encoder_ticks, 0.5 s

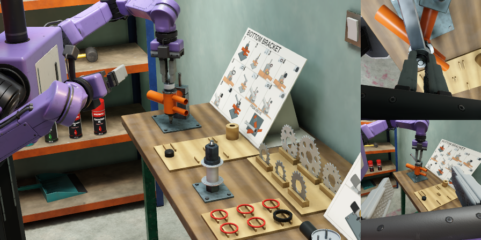R joints 145 111 61 116 9 -92 132, 363 -306 1214, 16 99 -7, 95 -13 29, 94. L joints 118 57 76 115 70 113 97, 444 213 1036, 1 0 -100, 98 -20 0, 16. Torso joints 727. Camera 697 -1582 1645, -11 92 -38, 99 11 -4
3698,3312,2747,3373,2151,1007,3546,94,3388,2700,2914,3356,2844,3336,3156,16,727

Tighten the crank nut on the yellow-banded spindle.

3698,3313,2749,3375,2151,1007,3547,94,3443,2692,2853,3357,2883,3303,2317,0,727
